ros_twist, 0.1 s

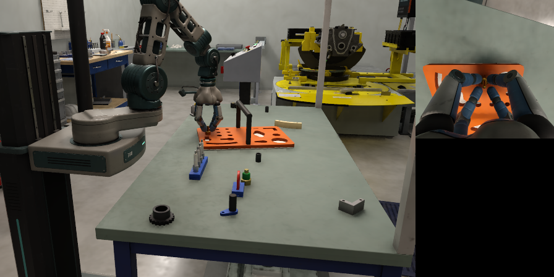R 346 345 48, 1 0 -100, 48 88 1, 23, tips 0 -21 157, 20 0 157, 0 20 158, -20 0 158. Base. Camera 613 -1022 436, -18 94 -30, 98 19 0

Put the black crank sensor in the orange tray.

twist: {linear: {x: 0.000, y: 0.000, z: 0.000}, angular: {x: 0.00, y: 0.00, z: 0.00}}
gripper: {position: 0.022}
thumb: {thumb_x: 0.000, thumb_y: 0.000, thumb_z: 0.000}
index: {index_x: 0.000, index_y: 0.000, index_z: 0.000}
middle: {middle_x: 0.000, middle_y: 0.000, middle_z: 0.000}
ring: {ring_x: 0.000, ring_y: 0.000, ring_z: 0.000}
cmd_vel: {linear: {x: 0.000, y: 0.000}, angular: {z: 0.00}}
